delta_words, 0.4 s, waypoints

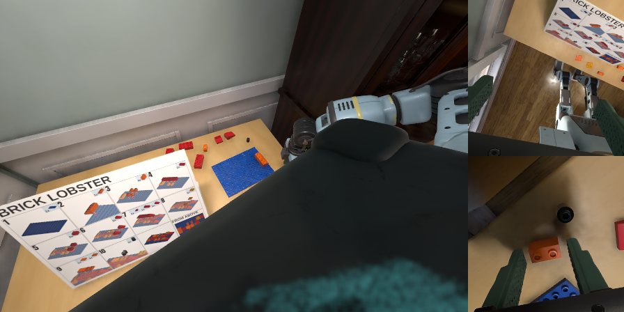R 223 585 367, 0 100 0, -1 0 -100, 45. L -433 -23 -35, 0 100 0, 82 0 58, 110. Base. Head -35 54. Camera 610, 0 81 59, 100 0 0

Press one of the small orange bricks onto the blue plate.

R down 6 away 1 close 40 L right 0 B500500500
